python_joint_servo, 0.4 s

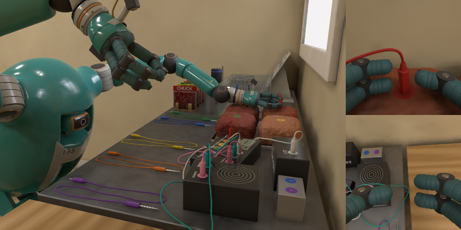R joints 143 97 -82 105 -96 72 -48, 611 -339 277, 76 1 -65, 1 -100 -1, 22, tips 0 -20 130, 12 19 131, -12 19 131. L joints 116 75 -104 81 -14 -32 -148, 817 360 102, 99 1 -10, 0 -100 -7, 23, tips 0 21 130, 12 -20 130, -12 -19 131. Torso joints 351. Base. Camera 803 -780 346, -34 90 -26, 94 35 -1
right.servo_j([2.490, 1.691, -1.424, 1.829, -1.669, 1.264, -0.839])
right.gripper.move(0.022)
right.move_thumb(0.000, -0.020, 0.130)
right.move_index(0.012, 0.019, 0.131)
right.move_middle(-0.012, 0.019, 0.131)
left.servo_j([2.032, 1.312, -1.822, 1.419, -0.245, -0.553, -2.579])
left.gripper.move(0.023)
left.move_thumb(0.000, 0.021, 0.130)
left.move_index(0.012, -0.020, 0.130)
left.move_middle(-0.012, -0.019, 0.131)
torso.move(0.351)
base.move(0.000, 0.000, 0.000)

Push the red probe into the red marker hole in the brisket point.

right.servo_j([2.492, 1.703, -1.411, 1.934, -1.677, 1.302, -0.750])
left.servo_j([2.061, 1.371, -1.836, 1.521, -0.218, -0.590, -2.614])
left.gripper.move(0.022)
left.move_thumb(0.000, 0.021, 0.129)
left.move_index(0.012, -0.020, 0.131)
